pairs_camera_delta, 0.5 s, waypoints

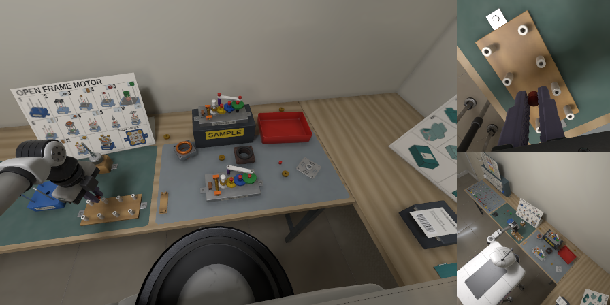R -422 140 609, 0 61 79, 14 -78 60, 12. Base. Head -9 52. Camera 662, 0 -61 -79

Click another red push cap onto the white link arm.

position x=+198 y=-56 z=+28 rotation rx=-0.2 ry=-3.3 rz=-4.9 grip=-12 | base forward=+0 left=+0 turn_left=+0.0 | head pan=-0.1 tilt=+0.0
